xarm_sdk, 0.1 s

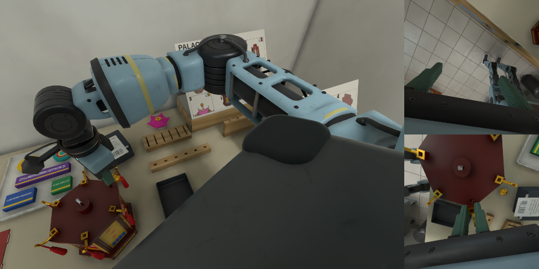R 465 -57 986, 0 1 -100, 99 17 0, 13. L 279 403 1147, 1 0 -100, 0 -100 0, 110. Base. Head -45 46. Camera 125 -57 1394, 49 -49 -72, -71 -71 0
right.set_servo_cartesian([464.6, -56.8, 986.0, -179.9, -0.7, 99.9])
right.set_gripper_position(97)
left.set_servo_cartesian([279.3, 402.5, 1147.1, -179.8, -0.3, 0.1])
left.set_gripper_position(850)
base.move(0.0, 0.0, 0.0)
head.move(-45.0, 46.3)

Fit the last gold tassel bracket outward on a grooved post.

right.set_servo_cartesian([464.6, -54.0, 981.0, -179.9, -0.7, 99.8])
right.set_gripper_position(68)
left.set_servo_cartesian([279.4, 402.7, 1147.0, -179.8, -0.3, 0.1])
